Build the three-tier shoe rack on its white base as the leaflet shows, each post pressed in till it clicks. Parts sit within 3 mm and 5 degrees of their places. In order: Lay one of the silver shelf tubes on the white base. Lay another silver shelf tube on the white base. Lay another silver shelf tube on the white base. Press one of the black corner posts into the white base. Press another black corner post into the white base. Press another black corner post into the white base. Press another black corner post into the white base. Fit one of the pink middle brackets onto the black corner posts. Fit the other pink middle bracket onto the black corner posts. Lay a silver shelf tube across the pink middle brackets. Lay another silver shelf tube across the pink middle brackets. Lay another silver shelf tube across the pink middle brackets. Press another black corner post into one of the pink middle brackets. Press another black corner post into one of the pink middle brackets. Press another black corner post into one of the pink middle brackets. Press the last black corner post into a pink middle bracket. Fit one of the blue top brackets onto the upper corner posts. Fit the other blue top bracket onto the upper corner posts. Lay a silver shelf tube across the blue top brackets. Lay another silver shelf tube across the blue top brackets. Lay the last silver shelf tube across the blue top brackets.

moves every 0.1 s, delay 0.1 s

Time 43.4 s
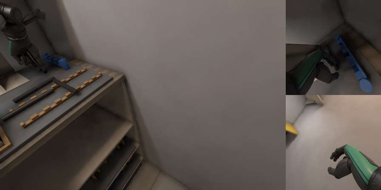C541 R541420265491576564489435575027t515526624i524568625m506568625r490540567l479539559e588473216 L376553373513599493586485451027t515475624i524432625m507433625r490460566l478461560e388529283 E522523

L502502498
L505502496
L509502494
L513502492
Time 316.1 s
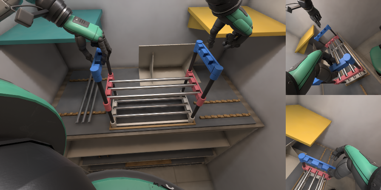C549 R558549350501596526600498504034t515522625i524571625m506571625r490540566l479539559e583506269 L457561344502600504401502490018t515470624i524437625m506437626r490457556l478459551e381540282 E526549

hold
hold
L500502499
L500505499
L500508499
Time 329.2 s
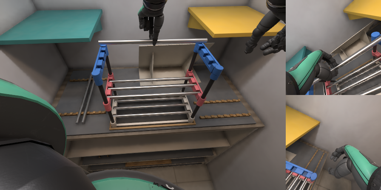C549 R571540327502596526600497504027t515526624i523567625m506568625r490540566l479539560e597490247 L506555367501600499509499400011t515466624i523440625m507440625r490457556l478458551e425498316 E526549

L497509499
L497511499500501501500
L499508500500501502500
L501507500
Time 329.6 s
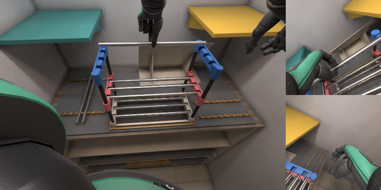C549 R571540327502597526600497504027t515526624i523567625m506568625r490540566l479539560e597490247 L505557367501600499508499400011t515466624i523440625m507440625r490457556l478458551e425499317 E526549

L502507500500500502500
L503507500
L503506500500500500500
L502505499500500498500
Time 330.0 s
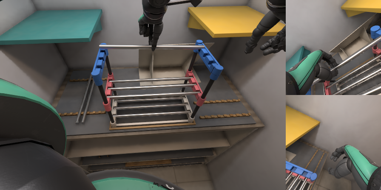C549 R571540327502596526600497504027t515526624i523567625m506568625r490540566l479539560e596490247 L505561367498600499507499400011t515466624i523440625m507440625r490457556l478458551e426499317 E526549

L500505499
L499505500500500498500
L498504500500500498500
L499502500500500498500
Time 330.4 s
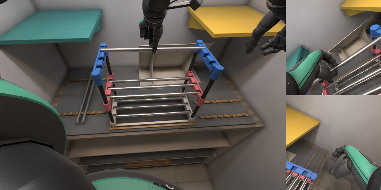C549 R571540327502597526600497504027t515526624i523567625m506568625r490540566l479539560e597490247 L506563367500600499507499400011t515466624i523440625m507440625r490457556l478458551e426500318 E526549

hold
L500500499
hold
hold
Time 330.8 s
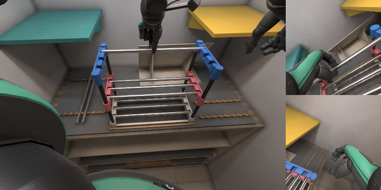C549 R571540327502597526600497504027t515526624i523567625m506568625r490540566l479539560e597490247 L506564367502600499507499400011t515466624i523440625m507440625r490457556l478458551e425500318 E526549

L500499500
L500500500t500493498i500504499m500503499
L500501500t500499500i500500501m500501500
L500502500t500501500i500499500m500499500
Lt500501500i500498500m500499500
L500491499t500502499i500498499m500498499
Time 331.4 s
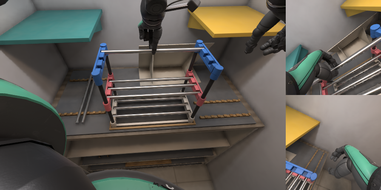C549 R571540327502596526600497504027t515526624i523567625m506568625r490540566l479539560e597490247 L506564367502600499507499400014t515467625i524439626m507439626r490457556l478458551e425501318 E526549

L500474499500499500500t500502500i500497500m500497500
L500457500500498500500t500506500i500495500m500494500r500500503l500502502e500490495
L499446500500497500500r500501504l500501503
L491446499499495500500r500503504l501502505
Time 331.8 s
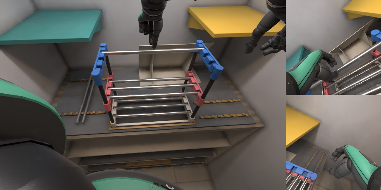C549 R571540327502597526600497504027t515526624i523567625m506568625r490540566l479539560e597490247 L506558367502600499508499400018t515469624i524436626m507436626r490457556l478458551e425498316 E526549

L478450497498491500500r500502505l500501503
L462463496497487500500r500501505
L450477495497484501500r500499503l500500502
L443491494496483501500r500500502e468510489
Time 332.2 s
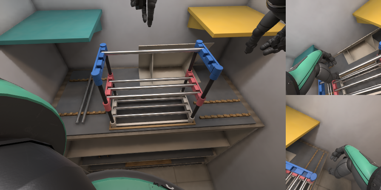C549 R571540327501596526600497504027t515526624i523567625m506568625r490540566l479539560e596490247 L498536366503600497520497402027t515474624i524433626m507432626r490460563l478460556e421493312 E526549

L441502492496484501500r500500502
L443512490497485500500l500500501
L447521488497486499500
L450529486497488498500l501500501
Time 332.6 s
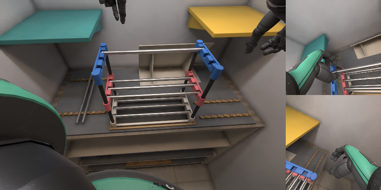C549 R571540327502597526600497505027t515526624i523567625m506568625r490540566l479539560e597490247 L478534363503600494539493408027t515474624i524433626m507432626r490460566l478460558e407498306 E526549

L453535484498489497500
L455538483498490496500
L458540482498491495500l500501501
L460541482499491495500
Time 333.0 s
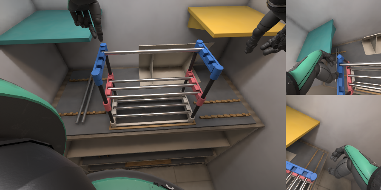C549 R571540327501596526600497504027t515526624i523567625m506568625r490540566l479539560e597490247 L456548356510599492555488417027t515474624i524433626m507432626r490460566l479460559e391514298 E526549

L462542482499492495500
L464543482499492495500e482560460
L465545481499493494500e488556453
L465545481499493494500
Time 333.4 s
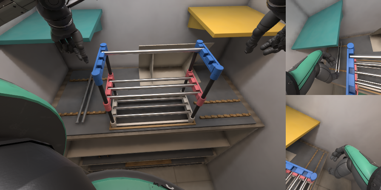C549 R571540327502597526600497504027t515526624i523567625m506568625r490540566l479539560e597490247 L441565348519598492563482424027t515474624i524433626m507432626r490460566l479461560e382539284 E526549

L465546481499493494500
L466546483499493494500
L467547485499492494500e506528445
L467548488499491495500e507519450
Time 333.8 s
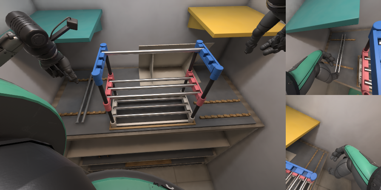C549 R571540327502597526600497504027t515526624i523567625m506568625r490540566l479539560e597490247 L427583341528596494568476431027t515474624i524433626m507432626r490460566l479461560e382559262 E526549

L466548491499490495500e509514458
L467549495498489495500e514520469
L468549501498487495500e517524481
L471548510497485495500
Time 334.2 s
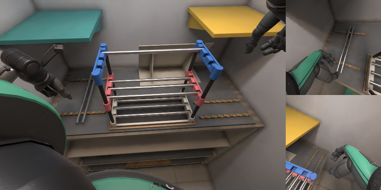C549 R571540327502596526600497504027t515526624i523567625m506568625r490540566l479539560e597490247 L413603337536593497575469441027t515474624i524433626m507432626r490460566l479461560e386567245 E526549

L474546520495482496500
L481539532494481498500
L488530543494481499500
L495522550494481500500
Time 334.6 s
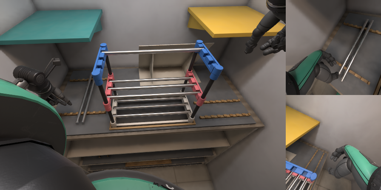C549 R571540327502596526600497504027t515526624i523567625m506568625r490540566l479539560e597490247 L403622344542591500584461462027t515474624i524433626m507432626r490460566l479461560e389573250 E526549

L499517554493480501500
L501514554493481502500
L500512551494482502500
L501513545495484501500
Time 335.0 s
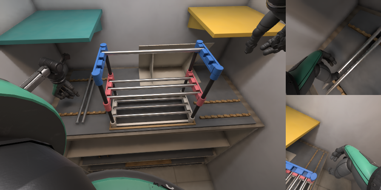C549 R571540327502596526600497504027t515526624i523567625m506568625r490540566l479539560e597490247 L401630362543590502590458486027t515474624i524433626m507432626r490460566l479461560e393573276 E526549

L503517534496488501500
L506520522498493501500
L505514510
hold
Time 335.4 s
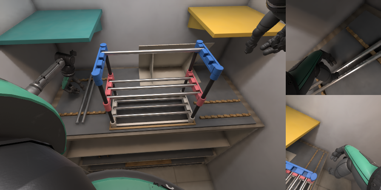C549 R571540327502596526600497504027t515526624i523567625m506568625r490540566l479539560e597490247 L402638378541591503591459508027t515474624i524433626m507432626r490460566l479461560e404573294 E526549

L500500500500499500500
hold
hold
L501501500t500499500i500501500m499501500
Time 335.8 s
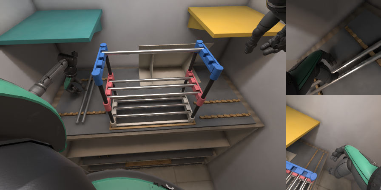C549 R571540327502596526600497504027t515526624i523567625m506568625r490540566l479539560e597490247 L402639380541591503591459509027t515474624i524433626m507432626r490460566l479461560e406574295 E526549

L503507500501501498500t500497499i500502499m499502499
L505513500501501497500t500493499i500504499m500504499r500500498l500500499
L505516499t500499500i500501500m500501500r500500499l501500500
L504515500500500499500t500496499i500502500m500502499r500500499l500500499
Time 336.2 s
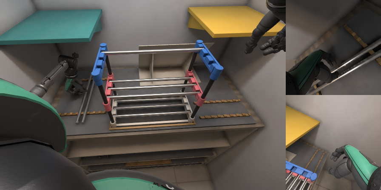C549 R571540327502597526600497504027t515526624i523567625m506568625r490540566l479539560e597490247 L403642380543590504590457508021t515471624i524435625m506434625r490460566l479461559e406575295 E526549

L502510500t500502501i500500501m500500501r500500501l500500501
Lt500498500i500501500m500501500l500499500
Lt501492498i499503499m500504499r500499498l500499498
Lt500501500i500499500m501500500r499500500l501500500
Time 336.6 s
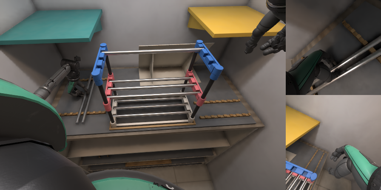C549 R571540327502596526600497504027t515526624i523567625m506568625r490540566l479539560e597490247 L404646380544590504590456508019t515470624i524437625m506435625r490460566l479461560e408576295 E526549

Lm500499501r500500501l500501501
Lt499506502m500498501
Lt500499501i500502500m500503500
Lt500495500i500504500m500505500
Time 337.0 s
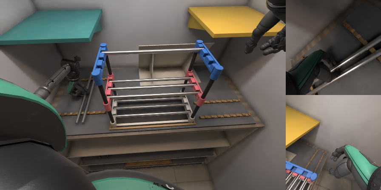C549 R571540327502596526600497504027t515526624i523567625m506568625r490540566l479539560e597490247 L404646380544590504590456508020t515470624i523436625m506436626r490460566l478461560e408576296 E526549

Lt500493500i500504500m500505500
Lt500494500i500504500m500506500
Lt500497499i500501500m500502499
Lt501492497i499503499m499504498r500500499l501499499
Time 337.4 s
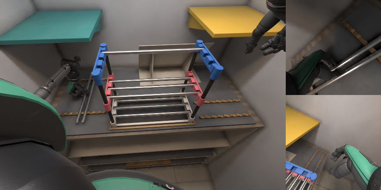C549 R571540327502596526600497504027t515526624i523567625m506568625r490540566l479539560e597490247 L404646380544590504590456508013t515467625i524439625m507439626r490460566l478461560e408576295 E526549

Lt501486495i499505498m499506497r500500497l501500497
Lt501484495i499506498m499508497l501500497
Li499507498m500509496r500500497l501500497
Lr500500497l501500497
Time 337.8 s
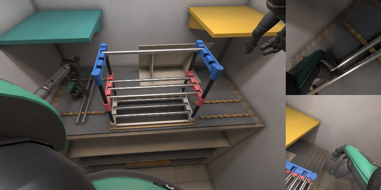C549 R571540327502597526600497504027t515526624i523567625m506568625r490540566l479539560e597490247 L404646380544590504590456508011t515466624i523440625m506440626r490460564l479461557e408576295 E526549

Lr500500497
Lr500500497l500500498
hold
Lr500499497l500499498
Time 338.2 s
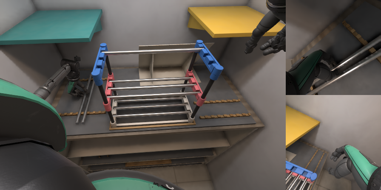C549 R571540327502596526600497504027t515526624i523567625m506568625r490540566l479539560e597490247 L404646380544590504590456508011t515466624i523440625m507440626r491460560l479461554e408576296 E526549

L501490500501502501500
L501474500502504502500
L502465489503509501500r499499499l500499499e473490482
L505467471503515499500e463489465
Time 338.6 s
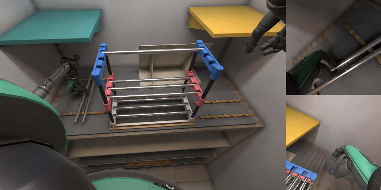C549 R571540327502597526600497504027t515526624i523567625m506568625r490540566l479539560e597490247 L404642380542591504590457505011t515466624i523440625m507440626r491459558l479460552e406575294 E526549

L509476454503519497500e461491452
L511483445503519495500r500499499l500499499e468495445
L512488442502518494500
L511489442501518494500
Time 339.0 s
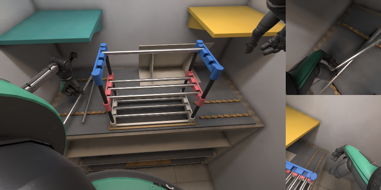C549 R571540327502597526600497504027t515526624i523567625m506568625r490540566l479539560e597490247 L407632367544590500589456486011t515466624i523440625m507440626r490459557l479459552e392572277 E526549

L510485444501519494500
L507478446502519494500
L504467453504518494500
L500457461505518495500
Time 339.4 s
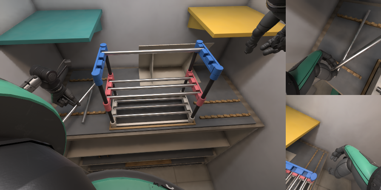C549 R571540327502597526600497504027t515526624i523567625m506568625r490540566l479539560e597490247 L412624342550586490577450460011t515466624i523440625m507440626r490458556l478458551e388572253 E526549

L497449472505517496500
L494444482505515497500
L492441492505513497500e496493496
L491441498505511498500e493492506
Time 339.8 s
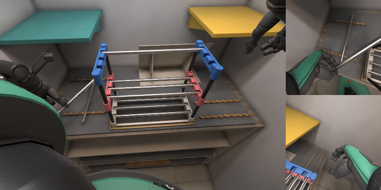C549 R571540327502596526600497504027t515526624i523567625m506568625r490540566l479539560e597490248 L412605330551585485564451440011t515466624i523440625m507440626r490458556l478458551e389570240 E526549

L492440502505510499500e492492515
L494440505506509499500e492492521
L500440508507509500500
L508442510508510502500
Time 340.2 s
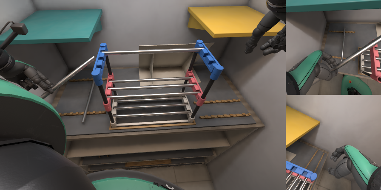C549 R571540327502597526600497504027t515526624i523567625m506568625r490540566l479539560e597490247 L409580330550585484553456428011t515466624i523440625m507440626r490458556l478458551e386567244 E526549

L521446511509510504500
L533452512509510505500
L544461512510509507500
L551469512510508508500e493471535
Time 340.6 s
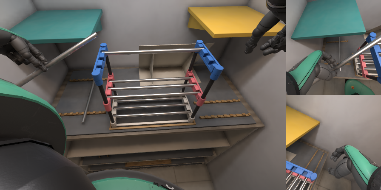C549 R571540327502596526600497504027t515526624i523567625m506568625r490540566l479539560e597490247 L416559334543589488545468416011t515466624i523440625m507440626r490458556l478458551e382561258 E526549

L556478512510507508500e494467534
L558484511510507508500e497464535
L559490511510506508500
L560494510509505508500
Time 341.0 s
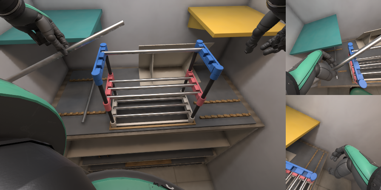C549 R571540327502597526600497504027t515526624i523567625m506568625r490540566l479539560e597490247 L438549340531595497538485409011t515466624i523440625m507440626r490458556l478458551e379548272 E526549

L561498510508505508500
L561500510509505508500
L561501510509505508500
L561501510509505508500
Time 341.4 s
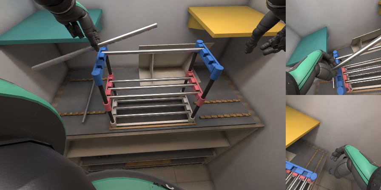C549 R571540327502596526600497504027t515526624i523567625m506568625r490540566l479539560e597490247 L459548344520598505532498405011t515466624i523440625m507440626r490458556l478458551e384528290 E526549

L562501510509505508500
L561501510509505508500
L561502510509506508500
L560503510509507508500
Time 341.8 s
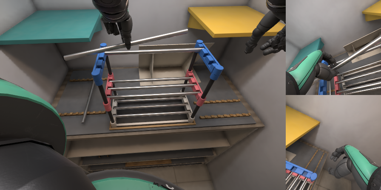C549 R571540327502596526600497504027t515526624i523567625m506568625r490540566l479539560e597490247 L486549350507598517524515404011t515466624i523440625m507440626r490458556l478458551e403506307 E526549

L549509508508508507500
L532516506507508506500
L515516503504506504500
L504508501502503501500
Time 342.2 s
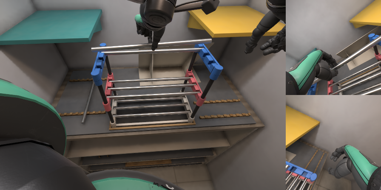C549 R571540327502597526600497504027t515526624i523567625m506568625r490540566l479539560e596490247 L505553353499596526511526404011t515466624i523440625m507440626r490458556l478458551e424497315 E526549

hold
hold
hold
hold
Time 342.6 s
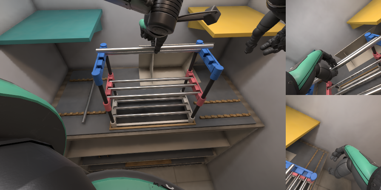C549 R571540327502596526600497504027t515526624i523567625m506568625r490540566l479539560e597490247 L507555354499596528508528404011t515466624i523440625m507440626r490458556l478458551e426497316 E526549

hold
L500499501
L500499501
hold
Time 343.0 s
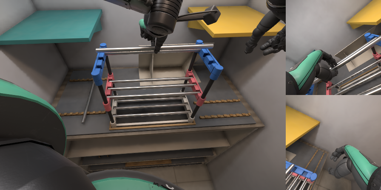C549 R571540327502597526600497504027t515526624i523567625m506568625r490540566l479539560e596490247 L507555354499596528508528404011t515466624i523440625m507440626r490458556l478458551e425497316 E526549

hold
L500500500
L500505500500500501500
L499509500500501502500
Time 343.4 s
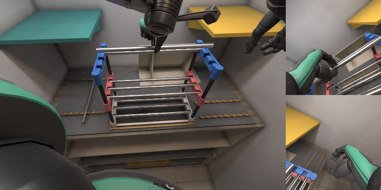C549 R571540327502596526600497504027t515526624i523567625m506568625r490540566l479539560e597490247 L507555354499596528508528404011t515466624i523440625m507440626r490458556l478458551e426497316 E526549

L499510499500501503500t502486495r500499499
L499509499
L500508500500500502500
L501507500500500502500
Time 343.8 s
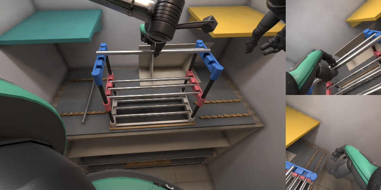C549 R571540327502597526600497504027t515526624i523567625m506568625r490540566l479539560e597490247 L506559354496596528507528404011t516466624i523440625m507440626r490457556l478458551e427498317 E526549

L503506500
L503505500
L502505500500500499500
L500506499500500498500
